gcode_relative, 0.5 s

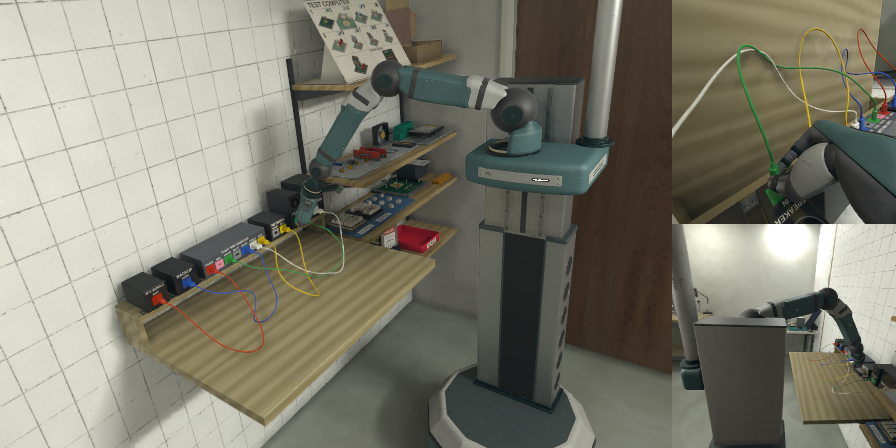R 219 -658 931, -43 -64 -64, 80 7 -60, 1, tips 16 34 125, 16 55 125, 7 45 64. Base. Camera 1315 436 1589, -69 -60 -40, -61 78 -11

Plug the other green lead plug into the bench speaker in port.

G91 G1 X-0.6 Y-8.9 Z1.7 A0.0 B0.0 C0.0 S0.0
M100 (middle) 0.0 0.1 1.0
